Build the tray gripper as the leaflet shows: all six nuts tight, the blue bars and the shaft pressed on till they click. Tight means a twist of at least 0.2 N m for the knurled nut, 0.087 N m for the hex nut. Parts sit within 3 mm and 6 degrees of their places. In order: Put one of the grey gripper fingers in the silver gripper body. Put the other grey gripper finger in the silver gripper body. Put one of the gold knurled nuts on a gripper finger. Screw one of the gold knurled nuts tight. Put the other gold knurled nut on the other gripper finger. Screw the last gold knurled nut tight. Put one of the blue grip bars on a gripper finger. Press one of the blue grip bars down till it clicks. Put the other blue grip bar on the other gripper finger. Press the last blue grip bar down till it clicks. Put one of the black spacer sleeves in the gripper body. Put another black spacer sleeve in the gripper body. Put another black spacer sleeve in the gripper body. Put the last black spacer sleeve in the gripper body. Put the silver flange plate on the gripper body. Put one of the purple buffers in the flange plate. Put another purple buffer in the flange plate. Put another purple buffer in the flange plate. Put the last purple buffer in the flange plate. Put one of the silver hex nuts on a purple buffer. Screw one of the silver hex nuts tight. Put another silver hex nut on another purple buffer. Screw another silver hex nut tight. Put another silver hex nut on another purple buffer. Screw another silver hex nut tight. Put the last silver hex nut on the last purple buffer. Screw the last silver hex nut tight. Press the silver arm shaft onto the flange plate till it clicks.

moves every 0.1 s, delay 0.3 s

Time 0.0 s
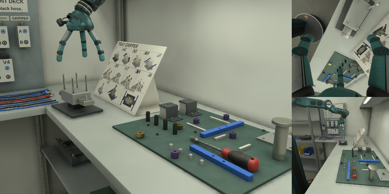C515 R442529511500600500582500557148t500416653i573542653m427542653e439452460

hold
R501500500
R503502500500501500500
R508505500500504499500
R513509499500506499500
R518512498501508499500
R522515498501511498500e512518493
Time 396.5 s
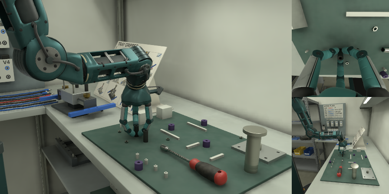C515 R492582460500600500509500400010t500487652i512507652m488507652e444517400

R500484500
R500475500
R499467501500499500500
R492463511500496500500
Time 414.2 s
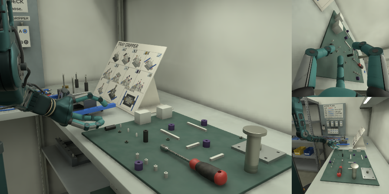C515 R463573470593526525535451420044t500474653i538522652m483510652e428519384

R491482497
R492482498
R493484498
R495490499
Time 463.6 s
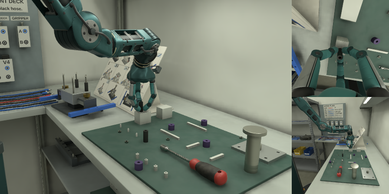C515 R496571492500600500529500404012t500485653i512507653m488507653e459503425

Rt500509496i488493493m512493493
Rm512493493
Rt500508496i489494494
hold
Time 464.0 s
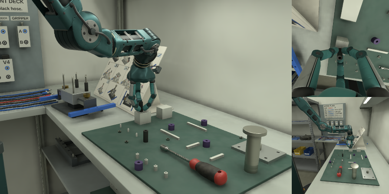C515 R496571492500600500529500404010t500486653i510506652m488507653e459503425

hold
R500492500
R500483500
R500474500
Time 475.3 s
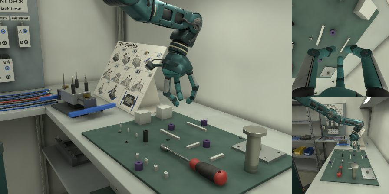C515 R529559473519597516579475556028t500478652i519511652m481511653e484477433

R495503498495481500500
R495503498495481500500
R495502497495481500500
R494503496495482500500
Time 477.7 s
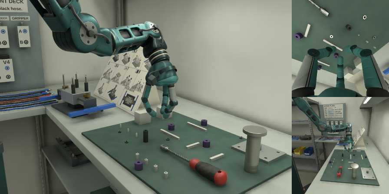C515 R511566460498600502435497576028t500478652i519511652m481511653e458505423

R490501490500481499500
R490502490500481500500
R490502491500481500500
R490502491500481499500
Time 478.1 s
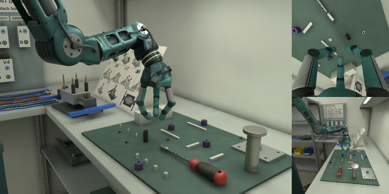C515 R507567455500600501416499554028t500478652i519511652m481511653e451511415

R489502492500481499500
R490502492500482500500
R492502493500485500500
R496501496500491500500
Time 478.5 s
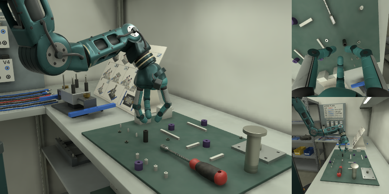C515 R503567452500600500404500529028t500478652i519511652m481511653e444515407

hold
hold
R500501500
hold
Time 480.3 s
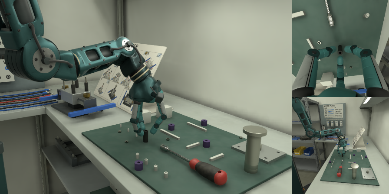C515 R500577449500600500401500512028t500478652i519511652m481511653e440517401

R500500500
hold
Rt500503500i498499500m503498500
Rt500505500i496498500m505497500
Rt500505500
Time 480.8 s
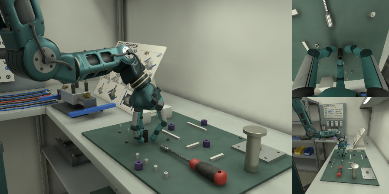C515 R500581449500600500401500512028t500478652i519511652m481511653e440517401

Rt500505500i496498500m505497500
Rt500505500i496497500m505497500
Rt500505500i496497500m505497500
Rt500505500i496497500m505497500
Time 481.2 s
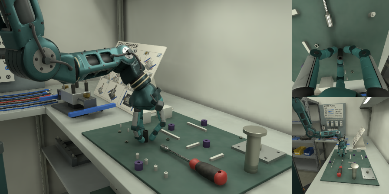C515 R500582449500600500401500512019t500483652i516509652m485509653e440517401

Rt500500499i498499500m501499499
Rt500504498i495497498m506497497
Rt500507496i491495495m510494494
Rt500508496i490494494m511494494
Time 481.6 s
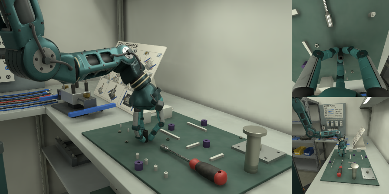C515 R500581449500600500401500512012t500487653i513507653m488507654e440517401

Rt500506497i492495495m509495495
hold
hold
hold
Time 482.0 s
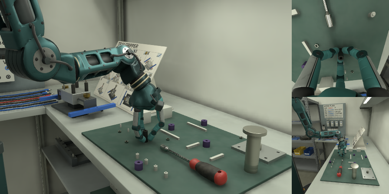C515 R500582449500600500401500512010t500487652i512507653m489506653e440517401

R500492500
R500483500
R500474500
R499469502
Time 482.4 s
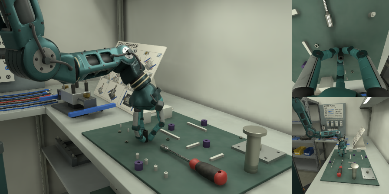C515 R500581449500600500401500512010t500487652i512507652m489506653e440517401

R494467515500496500500
R488469529500491500500
R483475541500487500500
R480480548500486501500
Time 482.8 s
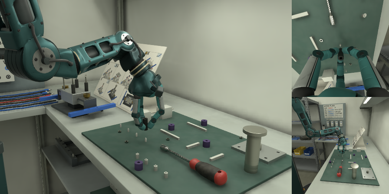C515 R499570450500600500401500511010t500487652i512507652m489506653e439517401

R477482550499485501500
R476482549500485500500
R473482546500485500500
R470482544501485500500
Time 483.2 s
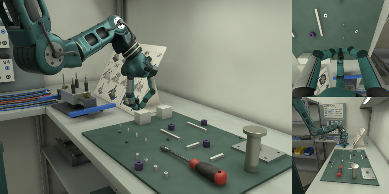C515 R492560467500600500400500493010t500487652i512507652m489506653e441515409

R467482542501485501500
R465482540500486501500
R462481538500486500500
R461482537500486500500
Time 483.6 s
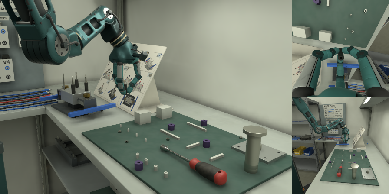C515 R481553486500600500404500472010t500487652i512507652m489506653e441511420

R461484535501487501500
R461486534501488501500
R461489532500488500500
R461491531500489500500
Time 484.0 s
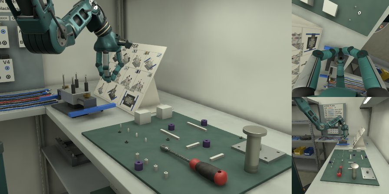C515 R465545503500600500412500453010t500487652i512507652m489506653e437506431

R462494530501490500500
R462496529501490500500
R462498527500490501500
R463498526500491501500i491494495m509494495
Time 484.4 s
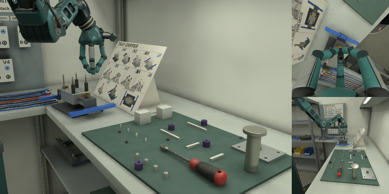C515 R449541516500600500421500439010t500487652i512507652m489506653e432500440

R463498526501491500500t500507497i490494494m510494494
R462498527501491500500t500508496i489493493m511493493
R464499526501491500500i489493493
R467498524500492500500i489493494
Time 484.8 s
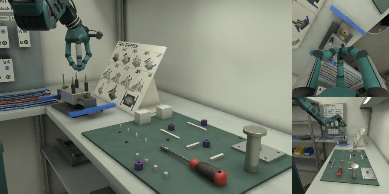C515 R434540527500600499430500429010t500487652i512507652m489506653e425493449

R473499519500493501500i489493494
R480498514501495501500
R489500508
Rt500506497i491494494m509494495
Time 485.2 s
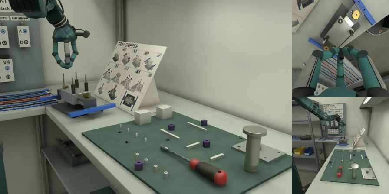C515 R419539538500600499439500421009t500487652i512507652m489506652e418481458

Rt500505498i492495496m507495496
Ri492495496
Ri492494496
Ri492494496
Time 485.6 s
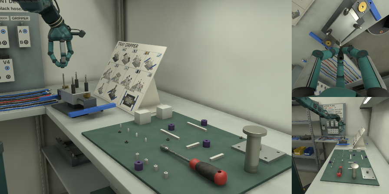C515 R415539541500600500442500419010t500487652i512507652m489506652e415473462

hold
R501499500
hold
hold
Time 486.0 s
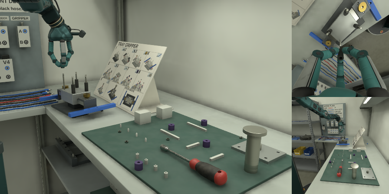C515 R415539541500600500442500419010t500487652i512507652m489506652e415473462

hold
Ri492494495
hold
Re500506499
Ri492494495e500510499
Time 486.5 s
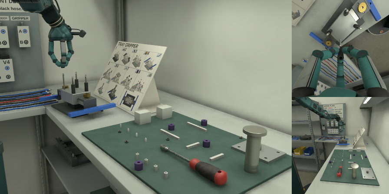C515 R415539541500600500442500419010t500487652i512507652m489506652e415473462

Ri492494495e500513499
Ri492494495e500513499
Ri493494496e500515500
Ri493494496e500516500
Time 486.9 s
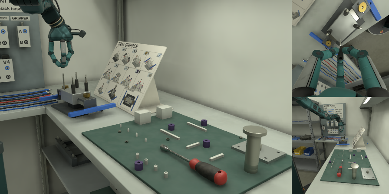C515 R415539541500600500442500419010t500487652i512507652m489506652e415476461

Ri493494496e500517501
R500499500i493494495e500518501
Ri493494495e500518502
Ri492494495e499517502
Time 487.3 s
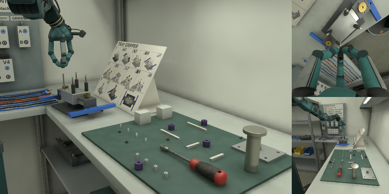C515 R415539541500600501442500419010t500487652i512507652m489506652e415482461

Ri493494496e499516503
Ri493494496e499515503
Ri493494496e499515503
Ri493494496m507495496e499514504
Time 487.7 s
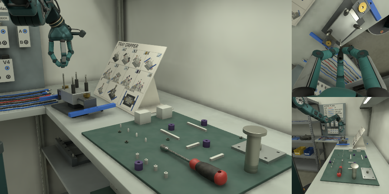C515 R415539541500600500442500419010t500487652i512507652m489506652e415489461

Ri493494496m507495496e499514504
Ri493494496m507495496e499513504
Ri493494496m507495496e499512504
Ri493494496m507495496e499512504
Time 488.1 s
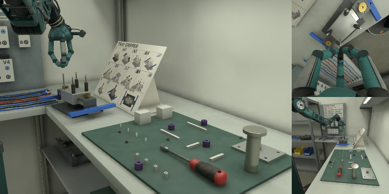C515 R415539541500600501442500419010t500487652i512507652m489506652e415496463

Ri493494496m507495496e499512504
Ri493494496m507495496e499511504
R500500500i493494496m507495496e499510504
Ri493494496m507495496e499509504
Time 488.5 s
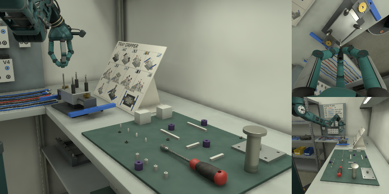C515 R415539541500600500442500419010t500487652i512507652m489506652e415501464

Ri493494496m507495496e499507503
Ri493494496m507495496
R500501500t500506497i493494496m507495496e500503501
Ri493494496m507495496e500503501
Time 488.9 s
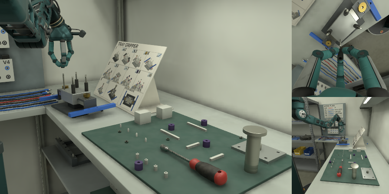C515 R415539541500600500442500419010t500487652i512507652m489506652e415506466

Ri493494496m507495496
Ri493494496m507495496
Ri493494496m507495496
Ri493494496m507495496
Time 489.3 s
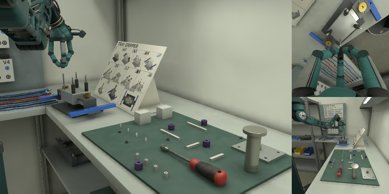C515 R415539541500600500442500419010t500487652i512507652m489506652e415508466

Ri493494496m507495496
Ri493494496m507495496
R500499499500496499500i493494496m507495496
R500499499499492499500i493494496
R500499500499493500500i493494496
R500499500500496500500i493494496
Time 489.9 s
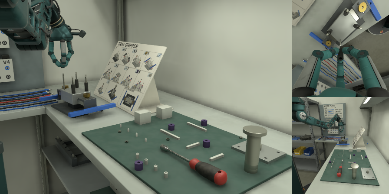C515 R415539541500600500442500419010t500487652i512507652m489506652e415508466

Ri493494496
R500500500500500500500i493494496
R500500500i493494496
Ri493494496
